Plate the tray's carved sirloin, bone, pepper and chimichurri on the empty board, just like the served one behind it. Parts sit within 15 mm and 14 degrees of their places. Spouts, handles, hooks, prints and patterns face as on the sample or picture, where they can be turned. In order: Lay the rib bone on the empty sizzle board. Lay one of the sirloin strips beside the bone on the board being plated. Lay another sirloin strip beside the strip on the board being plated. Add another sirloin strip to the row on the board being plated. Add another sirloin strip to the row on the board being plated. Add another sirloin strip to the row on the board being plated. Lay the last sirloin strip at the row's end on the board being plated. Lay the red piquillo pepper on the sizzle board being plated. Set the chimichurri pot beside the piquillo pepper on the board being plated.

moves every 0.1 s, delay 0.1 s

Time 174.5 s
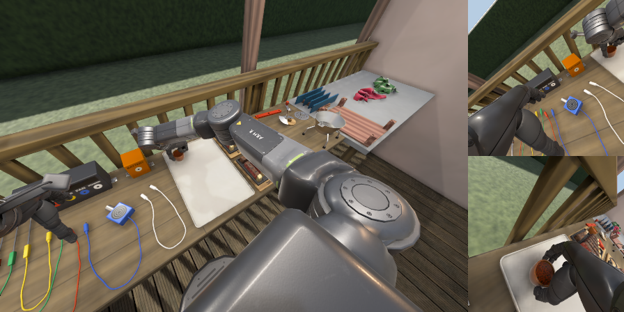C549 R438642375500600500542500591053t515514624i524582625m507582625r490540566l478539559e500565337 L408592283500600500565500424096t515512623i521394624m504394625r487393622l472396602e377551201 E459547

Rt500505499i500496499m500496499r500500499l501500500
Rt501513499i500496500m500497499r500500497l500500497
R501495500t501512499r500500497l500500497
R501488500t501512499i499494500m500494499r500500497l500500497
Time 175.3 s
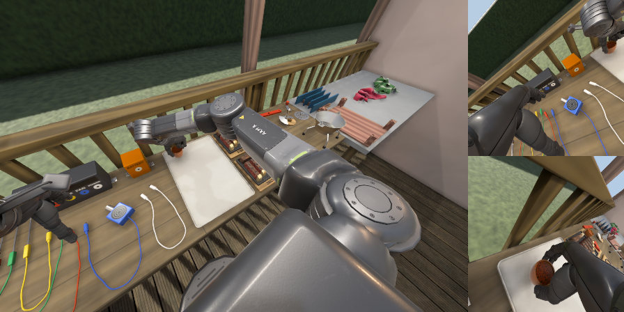C549 R438633376500600500542500591048t515516624i524579625m506578625r491540561l479540555e502559339 L409592283500600500565500424096t515512623i521394624m504394625r487393622l472396602e377551201 E459547

R518486503500504500500i499494499r500501497l500500498
R528494505500507500500
R543498508500510500500l500501498
R554499509500512500500r499501498
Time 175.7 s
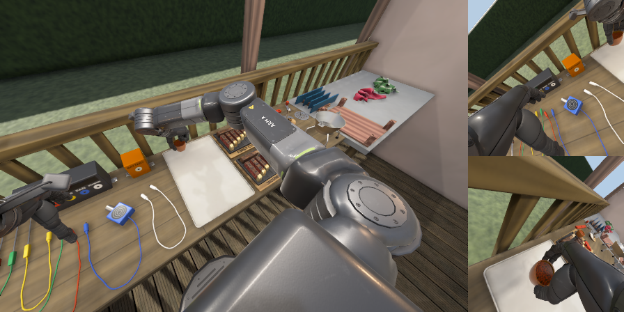C549 R445625377500600500547500588048t515516624i524579625m507578625r491541558l479540553e509554343 L409592283500600500565500424096t515512623i521394624m504394625r487393622l472396602e377551201 E459547

R563499511500514500500
R567499511500516500500
R569499512500517500500r500502499l500500499
R569499511499516500500
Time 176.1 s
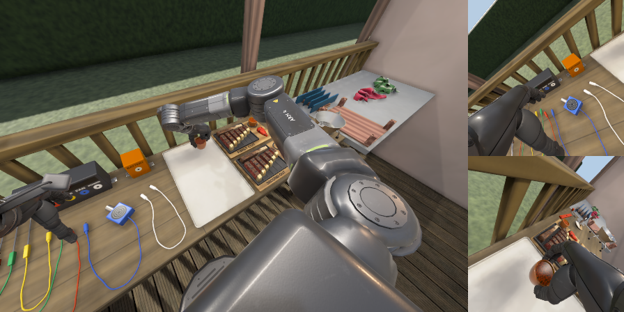C549 R470625381499600501564500577048t515516624i524579625m507578625r490542556l478542551e528553349 L408592283500600500565500424096t515512623i521394624m504394625r487393622l472396602e376551201 E459547

R567499511499515500500
R568499512500516499500
R567499511500516499500e545496495
R567498511500516500500e545496492
